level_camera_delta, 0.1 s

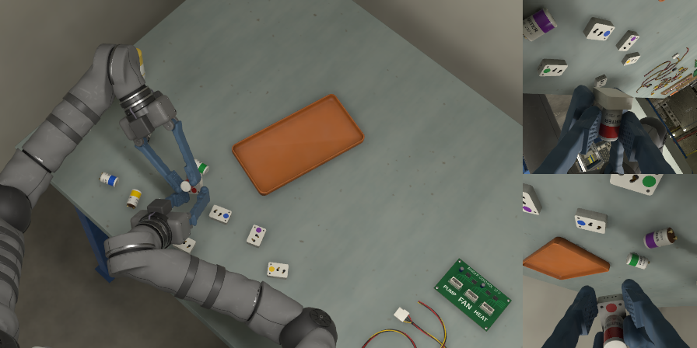R -80 1546 662, 37 61 70, -92 34 19, 27. L -93 1512 679, 51 51 -69, 79 -59 15, 19. Camera 2473, 3 91 42, 100 -3 0

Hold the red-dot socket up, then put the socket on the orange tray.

R500500500500500500473 L501500501505507507481
